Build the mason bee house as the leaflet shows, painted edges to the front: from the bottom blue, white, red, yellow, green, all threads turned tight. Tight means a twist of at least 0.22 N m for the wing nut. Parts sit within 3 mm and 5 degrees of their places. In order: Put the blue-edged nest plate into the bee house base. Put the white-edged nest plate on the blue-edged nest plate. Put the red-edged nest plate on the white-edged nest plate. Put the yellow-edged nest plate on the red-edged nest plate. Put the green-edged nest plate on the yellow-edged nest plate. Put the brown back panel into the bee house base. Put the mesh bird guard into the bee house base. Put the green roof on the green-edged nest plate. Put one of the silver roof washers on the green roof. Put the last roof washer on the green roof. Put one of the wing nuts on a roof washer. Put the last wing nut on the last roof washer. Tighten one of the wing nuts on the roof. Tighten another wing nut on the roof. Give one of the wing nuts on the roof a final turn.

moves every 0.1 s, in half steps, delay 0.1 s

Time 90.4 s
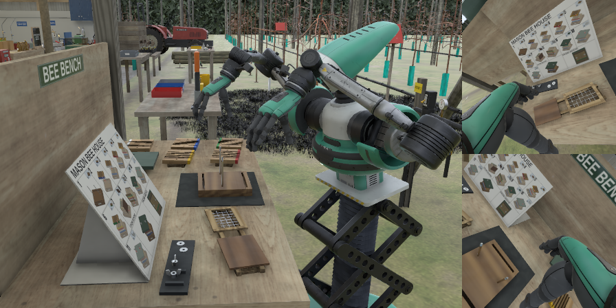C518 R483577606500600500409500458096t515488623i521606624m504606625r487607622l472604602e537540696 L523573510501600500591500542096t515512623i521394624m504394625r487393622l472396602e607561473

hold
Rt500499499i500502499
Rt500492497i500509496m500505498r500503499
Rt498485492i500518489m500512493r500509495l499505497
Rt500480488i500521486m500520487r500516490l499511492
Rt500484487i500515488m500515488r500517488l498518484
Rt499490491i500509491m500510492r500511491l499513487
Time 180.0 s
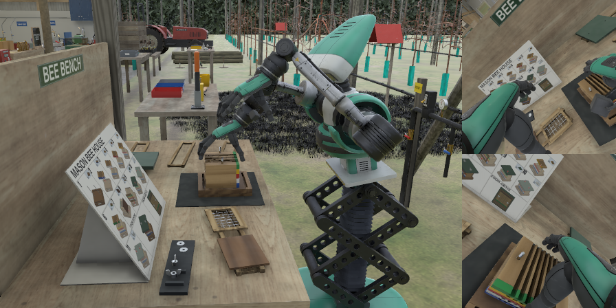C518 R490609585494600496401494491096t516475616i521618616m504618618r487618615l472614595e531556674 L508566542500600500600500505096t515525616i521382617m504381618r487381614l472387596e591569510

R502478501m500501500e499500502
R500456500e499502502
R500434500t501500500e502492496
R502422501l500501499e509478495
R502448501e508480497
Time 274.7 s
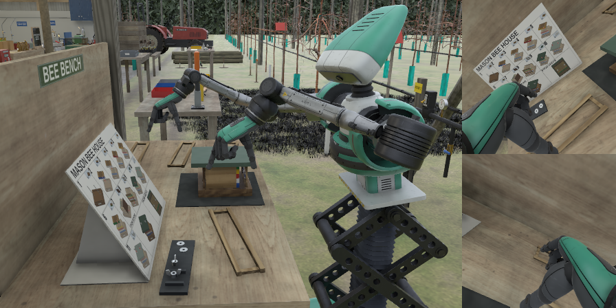C518 R434593624501597475400500497068t515489623i515602625m506543575r490540566l479539560e530580664 L495588509500600500600500505071t515512623i515395624m506456574r490460566l478461560e580555452

B515500499
B510500499
hold
hold
hold
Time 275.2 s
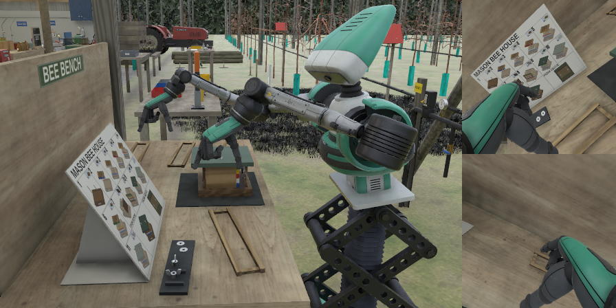C518 R428593624501597475400500497068t515489623i515602625m506543575r490540566l479539560e525580664 L489588509500600500600500504071t515512623i515395624m506456574r490460566l478461560e575555452

hold
hold
hold
hold
hold
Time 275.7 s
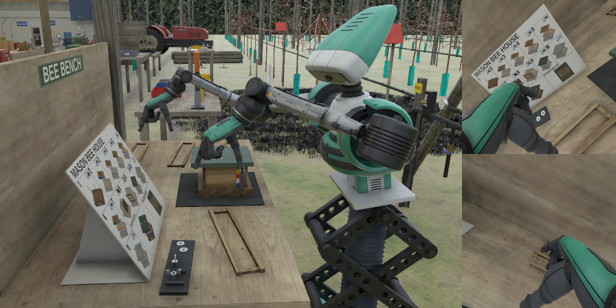C518 R428593624501597475400500497068t515489623i515602625m506543575r490540566l479539560e525580664 L489588509500600500600500504071t515512623i515395624m506456574r490460566l478461560e575555452

hold
hold
Lt500491502i500503501
Lt500485502i500509501
Lt500484499i499512501
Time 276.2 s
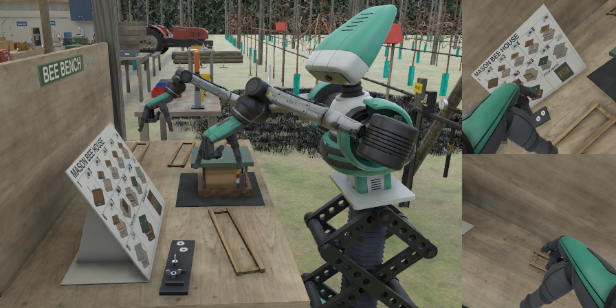C518 R428593624501597475400500497068t515489623i515602625m506543575r490540566l479539560e525580664 L489588509500600500600500504062t515505624i515400625m506456574r490460566l478461560e575555452

Lt500488494i500512498
Lt500489487i500511491
Lt501490485i501512484
Lt501490488i501510485
Lt501488494i501510491
